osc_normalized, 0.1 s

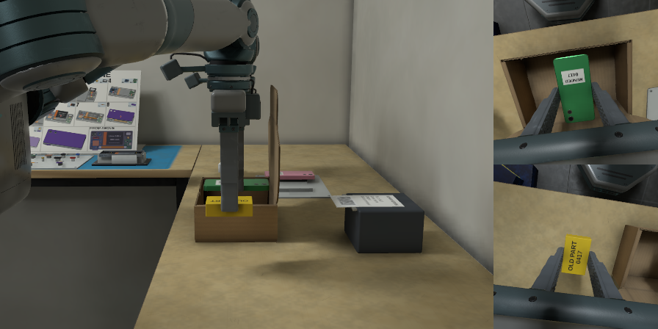R 558 -189 113, 0 0 -100, -6 100 0, 44. L 555 54 83, 0 0 -100, -6 100 0, 58. Base. Camera 619 -1018 335, -4 98 -20, 100 4 0

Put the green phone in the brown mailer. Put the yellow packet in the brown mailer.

[0.000, 0.000, 0.000, 0.000, 0.000, 0.000, 0.35, 0.001, 0.002, -0.083, 0.000, 0.000, 0.000, 0.21, 0.000, 0.000, 0.000]
